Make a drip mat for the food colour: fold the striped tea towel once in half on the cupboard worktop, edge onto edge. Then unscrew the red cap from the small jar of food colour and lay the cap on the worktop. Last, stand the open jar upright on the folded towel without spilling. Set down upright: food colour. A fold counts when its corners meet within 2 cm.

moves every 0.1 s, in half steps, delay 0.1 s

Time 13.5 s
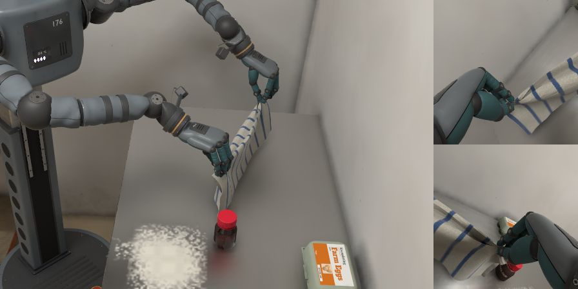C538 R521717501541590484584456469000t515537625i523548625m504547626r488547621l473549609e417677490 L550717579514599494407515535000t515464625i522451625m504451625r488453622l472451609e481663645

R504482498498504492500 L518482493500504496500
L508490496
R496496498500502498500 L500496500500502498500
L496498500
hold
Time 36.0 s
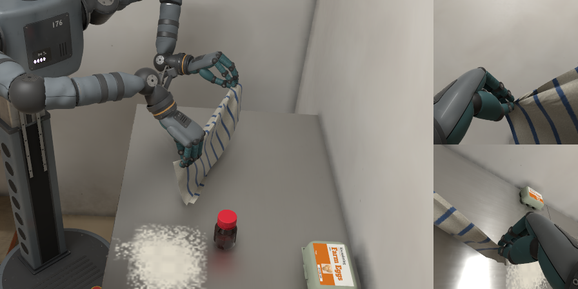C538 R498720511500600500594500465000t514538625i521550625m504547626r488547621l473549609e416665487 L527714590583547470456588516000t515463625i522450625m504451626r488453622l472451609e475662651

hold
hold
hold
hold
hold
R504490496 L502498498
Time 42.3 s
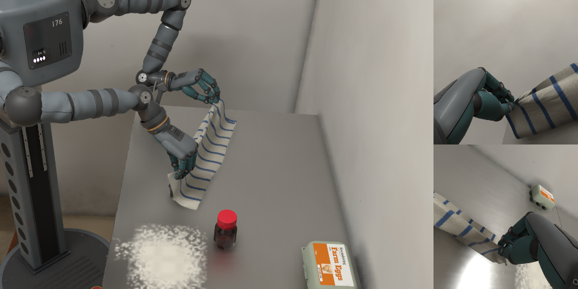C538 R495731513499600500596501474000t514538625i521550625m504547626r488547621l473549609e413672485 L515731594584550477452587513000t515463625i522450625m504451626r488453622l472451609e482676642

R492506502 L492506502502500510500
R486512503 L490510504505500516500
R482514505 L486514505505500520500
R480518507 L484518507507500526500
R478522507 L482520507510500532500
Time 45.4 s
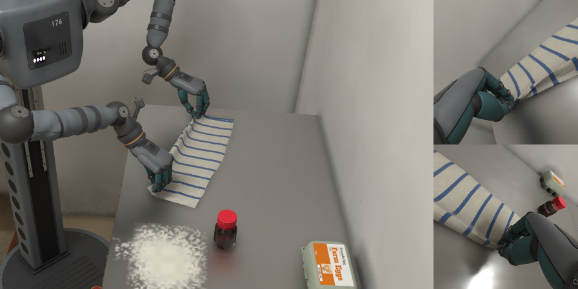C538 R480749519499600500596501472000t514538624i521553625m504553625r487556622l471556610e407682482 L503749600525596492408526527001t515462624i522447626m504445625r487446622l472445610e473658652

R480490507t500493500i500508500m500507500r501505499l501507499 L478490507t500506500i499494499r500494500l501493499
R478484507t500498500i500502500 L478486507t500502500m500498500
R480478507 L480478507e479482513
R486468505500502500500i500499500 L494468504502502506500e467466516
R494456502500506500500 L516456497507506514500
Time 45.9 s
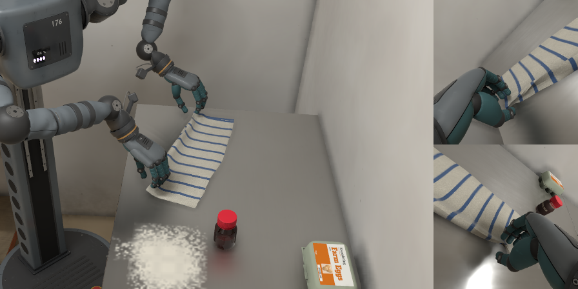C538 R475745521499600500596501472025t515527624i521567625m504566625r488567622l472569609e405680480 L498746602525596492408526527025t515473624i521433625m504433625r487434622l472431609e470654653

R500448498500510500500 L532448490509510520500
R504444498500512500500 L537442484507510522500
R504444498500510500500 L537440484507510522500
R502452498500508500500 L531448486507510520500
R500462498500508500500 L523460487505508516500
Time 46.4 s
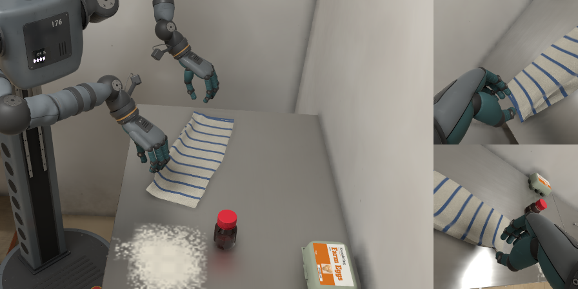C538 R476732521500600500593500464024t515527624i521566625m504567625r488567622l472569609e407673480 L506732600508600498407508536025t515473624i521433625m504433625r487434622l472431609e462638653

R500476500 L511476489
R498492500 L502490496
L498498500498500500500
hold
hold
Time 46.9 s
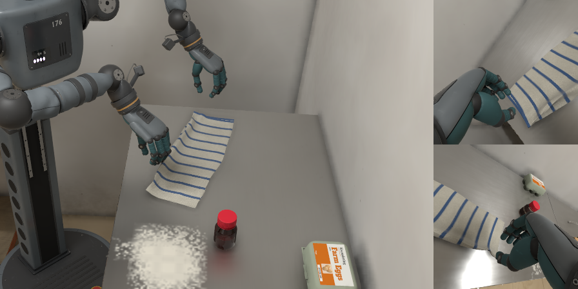C538 R476726521499600500592501461024t515527624i521566625m504567625r488567622l472569609e408670480 L509727598500600500408500539025t515473624i521433625m504433625r487434622l472431609e463630647

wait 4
R496500500
hold
hold
R498500498 Lt500501500i500498500
Lt500509502i501489503m500494502r500504497l501502500
Lt500523502i502476502m500481503r501519485l503514495
Lt500533499i503467499m501469501r502527465l507528479
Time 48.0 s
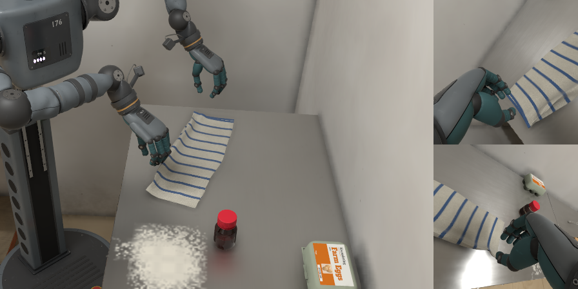C538 R476727520499600500592501461024t515527624i521566625m504567625r488567622l472569609e408670480 L509727598500600500408500539029t515475625i521430626m504432625r487435621l472431609e463630647

Lt500530497i502475497m502468498r503520456l507528460
Li501485496m502478497r502508464l503514459
Lr501500482l500502476
Ll499498491
Lr500499496l500500496
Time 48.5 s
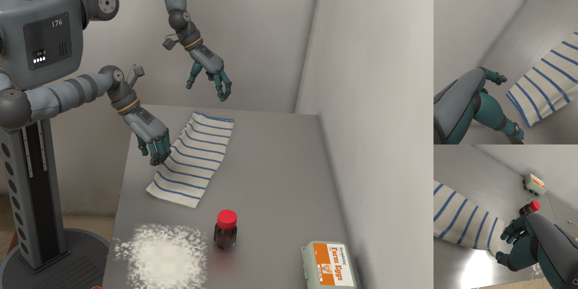C538 R476727520499600500592501461024t515527624i521566625m504567625r488567622l472569609e408670480 L509727598500600500408500539096t515511623i523398626m506394625r490461571l479461564e463630647

R494496500500504500500t500494500i500506500m500506500r500506500l500506500 L497494488498500500500t500491501i500502500m500506500
R488492497500512500500t500489500i500511500m500511500r500511500l500511500 L502488468492498502500m500511500
R482488493500522498500t500484500i500516500m500516500r500516500l500514500 L507480444482496505500m500506500
R477484489500530498500l501509500 L510472421476494505500t500497500i501497498m500505500
R473480487500536500500l501505500 L513466405472494505500i501496498
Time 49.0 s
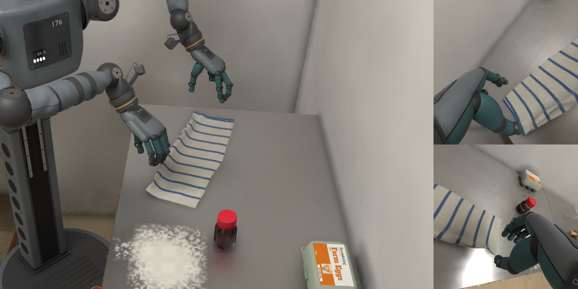C538 R474725520500600500588500453044t515518625i521577625m504577625r488577622l472579609e408670480 L510724591498600493408501538085t515503624i523405627m506402625r491460567l479461560e465631646

R469478485500540502500l500503500 L515464397468492508500i501495498
R469478485500542500500 L515466395466492508500t500495501i500494499m500502501r500500499l500500499
R469478487500542500500 L515472393466492508500t500499500i500493498m500501500
R473482489500536502500e510482508 L513480403470492505500t500501500i500498498
R480486491500528502500e510472508 L510488423476494503500i500502500
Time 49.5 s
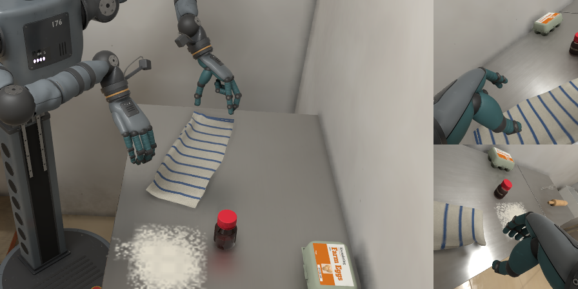C538 R467720516500600500564500424058t515510624i521583625m504584625r488584622l472586609e410668481 L515716562492593465405504531082t515499625i524400626m506405626r491460566l479461559e477644645

R484488493498524500500e508474506 L509492439478494503500i500504500
R482488493498522500500e506474506 L509494445480494503500i500504500
R480484493500528500500e506466508 L511500429476494505500e512654455
R477480489500536500500e509456512 L511506403470494507500e510654427
R479480487500540500500e509450516 L512516387466492508500e505632408
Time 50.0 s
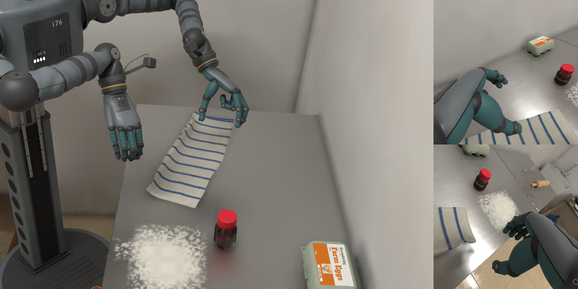C538 R462716514500600500543500410058t515510624i521583625m504584625r488584622l472586609e412660483 L518714542491583445403505524082t515502624i523405626m506405625r491460566l479461559e483679640

R479480489500540500500e507450516 L512524385464492508500
R478478491500542502500e507450520 L513530389464492508500e479600401
R480476491500542502500e505450522 L511538395464490508500e469590401
R482476491500542500500e503452522 L509546405464490506500
R482478493500540500500e501454524 L506550420468492506500
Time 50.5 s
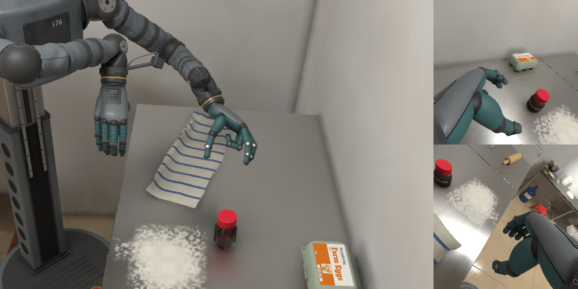C538 R457710510500600500505500400058t515510624i521583625m504584625r488584622l472586609e413646488 L523720510489561421401503516082t515502624i523405626m506405625r491460566l479461559e480708614

R482480493500538500500e499458522 L501562438472494505500
R484480493500536500500e499466520 L498572454474494505500
R488482495500530500500e499480512 L497574472478494505500
R490488494500522500500e500494504 L495566482484494503500
R492494496500512500500 L494544490490496500500
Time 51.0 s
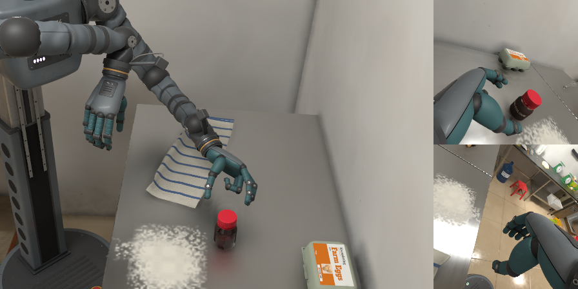C538 R454705508500600500470500405058t515510624i521583625m504584625r488584622l472586609e413636493 L524736494491539408400500510082t515502624i523405626m506405625r491460566l479461559e470720598

hold
L498502502
R496500502500500500500
hold
hold
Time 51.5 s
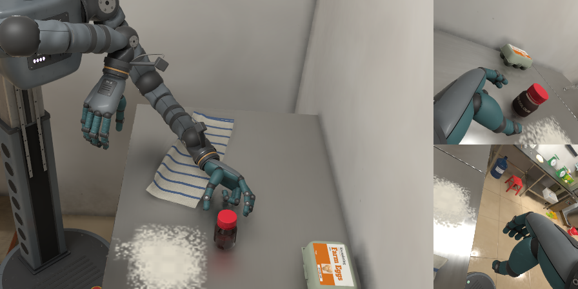C538 R453704508500600500465500406058t515510624i521583625m504584625r488584622l472586609e413636493 L524742492493535406400500508082t515502624i523405626m506405625r491460566l479461559e466722595

hold
hold
L498494500
hold
R498498500
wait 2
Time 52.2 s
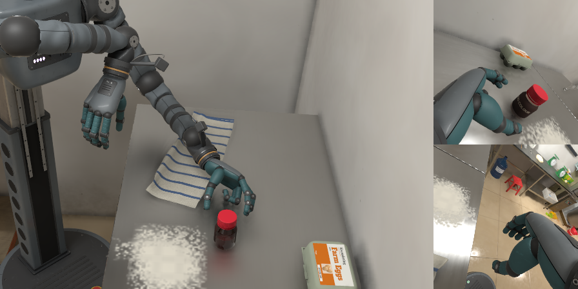C538 R453704508500600500465500406058t515510624i521583625m504584625r488584622l472586609e413636493 L524742492493535407400500508082t515502624i523405626m506405625r491460566l479461559e467722595

L495506480i500499500
R496500500 L494514458t500492501i500503500m500505500
L491514446500500502500t500498500i500501500m500502500
L491512444t500491500i500504500m500505500
L491510446500500500500t500502499i501500500m500499500
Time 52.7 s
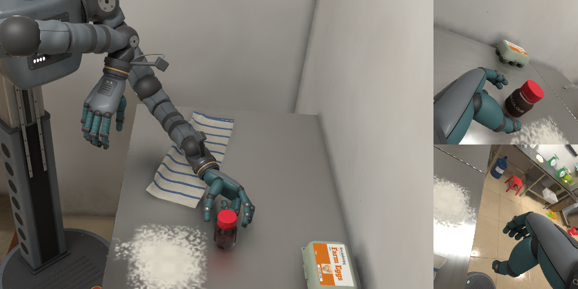C538 R453704508500600500465500406058t515510624i521583625m504584625r488584622l472586609e413636493 L524744483492534406400500508076t515498625i523407626m506408625r491460566l479461559e466721587

L492506452t500501500i500501500m500503500
L492504458500500500500t500499500i500504500m500504500
L494504466i500504500m500504500
L495504480i500504500l500500501
Lt500496500m500503500
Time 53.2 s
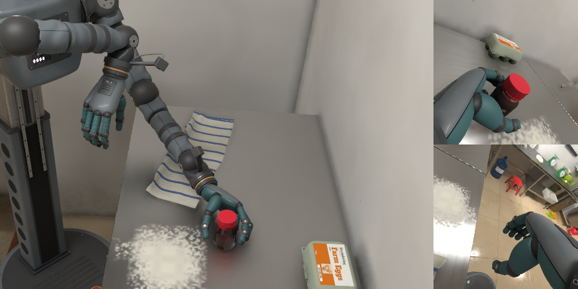C538 R453704508500600500465500406058t515510624i521583625m504584625r488584622l472586609e413636493 L523746472492535406400500508068t515495625i524411626m506412625r491460566l479461559e465717573

Lt501485499i499507500m500508499r499499498l500499498
Lt501474497i499512499m500514498r500500497l500500497
Lt503461491i499521498m500521496r500500497l500500497
Lt504456483i499527495m499526493r500500497l500500498
Li499521495m499527492r500500497l500499498
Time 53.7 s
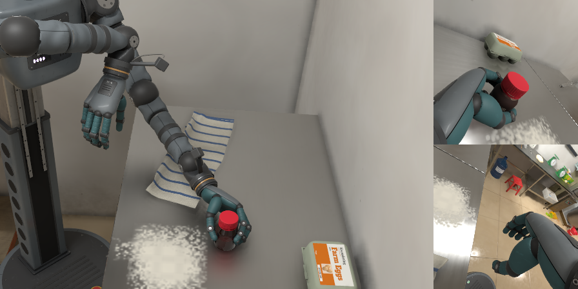C538 R453704508500600500465500406058t515510624i521583625m504584625r488584622l472586609e413636493 L523746471492535407400500508035t517475623i523427625m506423624r491460562l479461556e465716572

Lt502464485i498520495m499527492r500500497l500499498
Lt501469489i498515497m500521494r500500497l500499498
Lt499477492i499510498m500517495l500499498
Lt497485496i500505499m499512497r499499497l500499498
Lt496492498i500501500m499508498l500499498
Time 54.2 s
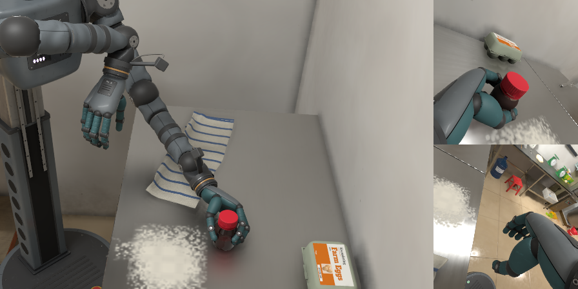C538 R453704508500600500465500406058t515510624i521583625m504584625r488584622l472586609e413636493 L523746471492535407400500509034t518476624i523428625m507426625r491459559l479459553e465716572

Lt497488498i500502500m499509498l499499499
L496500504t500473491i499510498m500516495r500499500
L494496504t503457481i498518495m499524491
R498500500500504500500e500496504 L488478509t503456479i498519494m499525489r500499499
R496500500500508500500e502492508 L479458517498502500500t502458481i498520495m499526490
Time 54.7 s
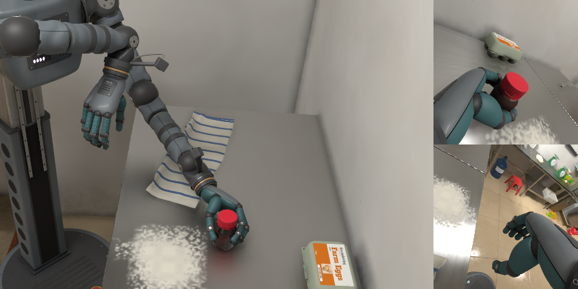C538 R453704508500600500465500406058t515510624i521583625m504584625r488584622l472586609e413636493 L522745471492535407400500508032t517475623i523429625m507427625r490458557l478458552e465717572

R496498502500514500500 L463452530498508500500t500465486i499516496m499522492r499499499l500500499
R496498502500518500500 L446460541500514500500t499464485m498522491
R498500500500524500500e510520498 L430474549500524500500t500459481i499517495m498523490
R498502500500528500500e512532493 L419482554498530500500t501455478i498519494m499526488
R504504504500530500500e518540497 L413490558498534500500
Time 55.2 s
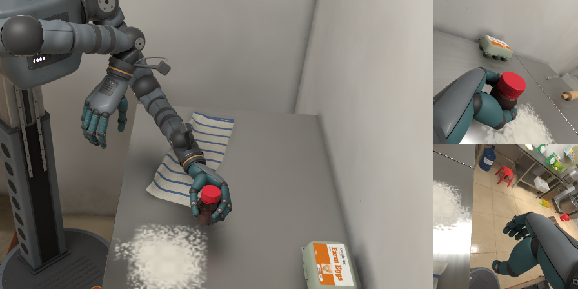C538 R453704508500600500449500414058t515510624i521583625m504584625r488584622l472586609e414636495 L509736481480535408402500521030t518475624i523431624m507428625r489456556l478458551e465722589

R510508509500530498500e522542503 L411494560500534500500r500501500
R517512513500530498500e527544511 L411496562500534500500
R523516515500530500500 L409498561498534500500
R527518517500530500500 L411500560500532500500t500456479
R527518517500528500500 L411500560500532500500
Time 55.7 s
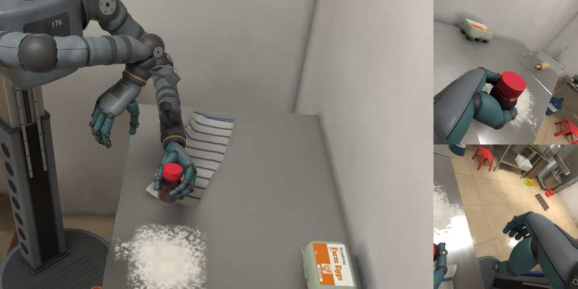C538 R459707511500600500427500432058t515510624i521583625m504584625r488584622l472586609e420646497 L484735498453534418413500549030t518475624i523431624m509429625r489456556l478458551e472716613

R525516517500524498500 L413500556500530500500
R521516515500518498500e522514535 L419502554500528500500
R515512511500514498500e520510531 L434500543498522500500
R510506508500508500500e511508523 L455500530498516500500
R502502502500504500500 L475500515500510500500
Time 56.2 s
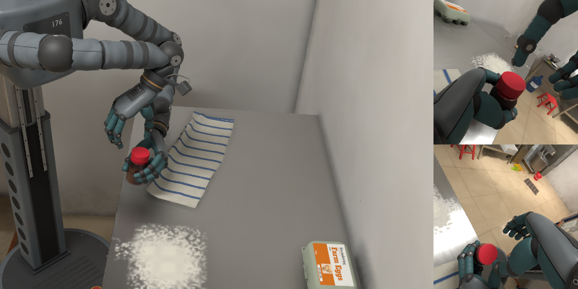C538 R466711515500600500415500447058t515510624i521583625m504584625r488584622l472586609e427651507 L463736513435534432428500569030t518475624i523431624m509429625r489456556l478458551e478705627

R498500500 Li498518495
R496500500
hold
L496498500
hold
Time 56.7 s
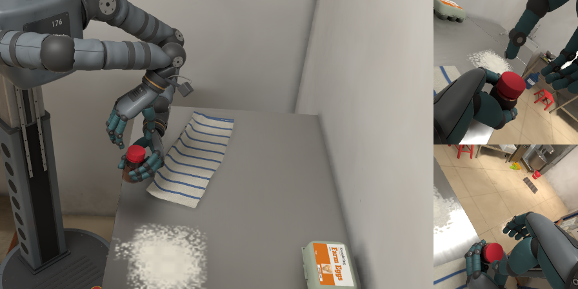C538 R466712515500600500415500448058t515510624i521583625m504584625r488584622l472586609e427652507 L462736514434534433429500570030t518475624i524431624m510429625r489456556l478458551e479703627

hold
R494498500
hold
hold
R496500500 Li498517495m496526487
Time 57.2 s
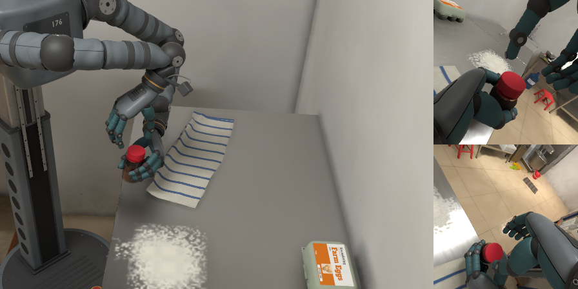C538 R466712515500600500415500448058t515510624i521583625m504584625r488584622l472586609e427651507 L462736514434534433429500570030t518475624i524431624m510429625r489456556l478458551e479703627

hold
R498504502t500503500i500499500r500499500l500499500 L498498502502500496500
R502512504500498500500t500509500i500496500m500498500 L500500504508500490500
R506524506500496500500t500503500i500499500m500499500e509528512 L502500504513500483500
R506532506500494500500t500498500m500499500r500499500e508536510 L504498504513500481500
